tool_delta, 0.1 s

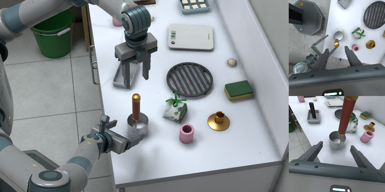R -53 1413 1056, 42 58 70, 85 0 -52, 107. L -20 1176 1091, -1 100 1, 86 0 51, 60. Camera 1495, 0 76 65, 100 -1 0

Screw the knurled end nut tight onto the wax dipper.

done
